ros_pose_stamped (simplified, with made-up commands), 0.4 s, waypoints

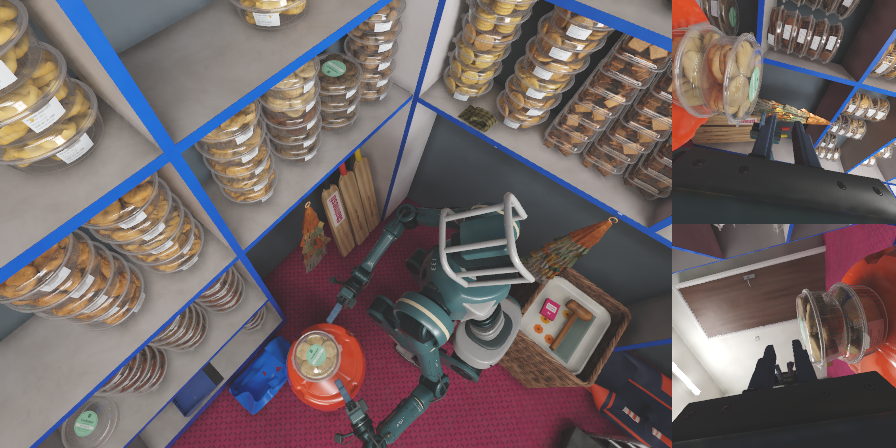R 292 366 623, -12 99 -1, 2 -1 -100, 24. L 127 508 655, 96 -29 -2, 2 0 100, 24. Camera 118 539 1876, 30 -35 -89, -75 -66 0
right_pose: {position: {x: 0.2918, y: 0.3661, z: 0.6227}, orientation: {x: -0.710, y: -0.046, z: 0.036, w: 0.702}}
right_gripper: {position: 0.0241}
left_pose: {position: {x: 0.1271, y: 0.5084, z: 0.6546}, orientation: {x: 0.573, y: 0.426, z: 0.413, w: 0.565}}
left_gripper: {position: 0.0239}

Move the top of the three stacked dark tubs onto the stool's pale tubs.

right_pose: {position: {x: 0.3420, y: 0.2876, z: 0.7497}, orientation: {x: -0.711, y: 0.045, z: -0.056, w: 0.699}}
left_pose: {position: {x: 0.2026, y: 0.3845, z: 0.7207}, orientation: {x: 0.647, y: 0.300, z: 0.287, w: 0.639}}
